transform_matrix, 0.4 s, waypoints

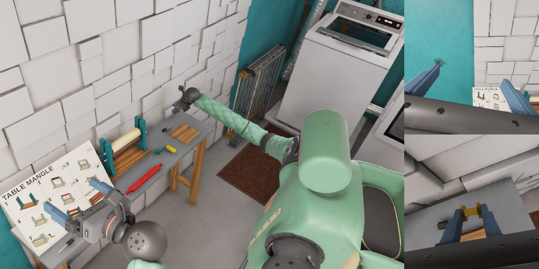R 757 -788 890, 49 -23 -84, -43 -90 0, 33. L 611 307 1482, 96 -26 -7, -27 -93 -25, 110. Base. Camera 270 654 2090, 15 -73 -67, -94 -31 11
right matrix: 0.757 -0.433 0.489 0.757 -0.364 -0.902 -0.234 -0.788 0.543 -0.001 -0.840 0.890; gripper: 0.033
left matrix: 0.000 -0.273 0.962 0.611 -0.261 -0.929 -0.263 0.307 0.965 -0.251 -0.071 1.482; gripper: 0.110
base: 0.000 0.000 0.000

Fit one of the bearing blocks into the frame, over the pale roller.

right matrix: 0.777 -0.372 0.508 0.797 -0.312 -0.928 -0.203 -0.657 0.547 0.000 -0.837 0.990; gripper: 0.000
left matrix: 0.000 -0.273 0.962 0.612 -0.260 -0.929 -0.263 0.308 0.966 -0.250 -0.071 1.481
